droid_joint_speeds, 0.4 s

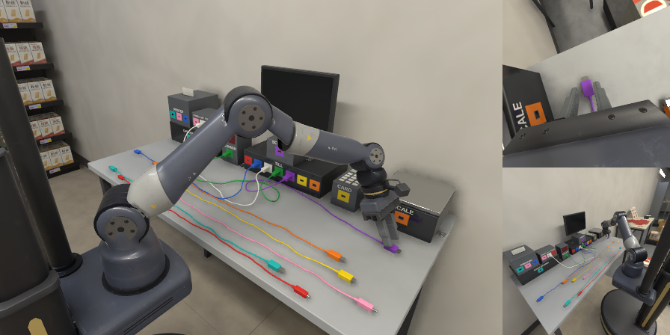R joints 36 57 52 -27 59 71, 537 -452 32, -4 -46 -89, -100 8 0, 30. Torso joints 437. Base. Camera -187 -618 551, 67 60 -44, 67 -74 0

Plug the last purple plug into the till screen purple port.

[0.01, 0.05, 0.02, -0.01, -0.07, 0.01, 0.73, 0.000, 0.000, 0.000, 0.000]
